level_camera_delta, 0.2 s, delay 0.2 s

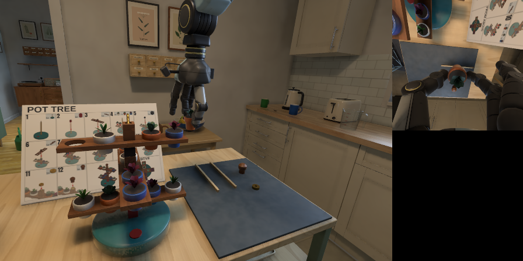R -9 144 614, -2 100 5, -43 -5 90, 38, tips 0 -33 176, 30 94 176, 0 29 178, -30 98 175. Camera 399, 2 29 96, 100 -5 0

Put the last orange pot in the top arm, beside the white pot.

R438447434499502500485t500509498i500500500m500487496r500496501
